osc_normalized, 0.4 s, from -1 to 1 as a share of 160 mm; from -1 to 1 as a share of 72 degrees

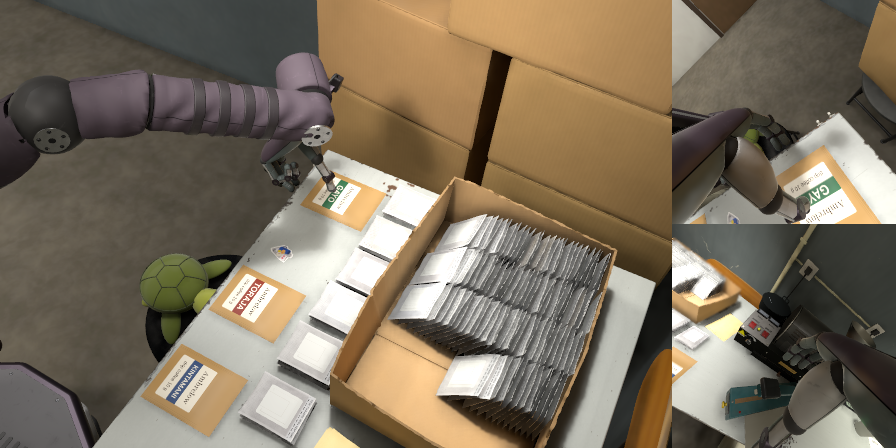R 486 53 360, 0 0 -100, 100 0 0, 114, tips 15 -24 137, 21 109 141, 4 109 141, -13 110 136, -28 111 118. L 477 720 18, 42 -1 -91, 91 0 42, 75, tips 15 3 140, 24 -87 140, 7 -87 140, -9 -32 70, -22 -32 62. Camera 924 38 951, -31 53 -79, 87 49 -1

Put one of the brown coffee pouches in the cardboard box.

[0.000, 0.000, 0.000, 0.000, 0.000, 0.000, -1.00, 0.000, 0.000, 0.000, 0.000, 0.000, 0.000, 0.000, 0.000, 0.000, 0.000, 0.000, 0.000, 0.000, 0.000, 0.000, -0.003, -0.001, -0.003, 0.000, 0.000, 0.000, -0.32, 0.000, 0.000, 0.000, 0.000, 0.000, 0.000, 0.000, 0.000, 0.000, 0.000, 0.000, 0.000, 0.000, 0.000, 0.000]
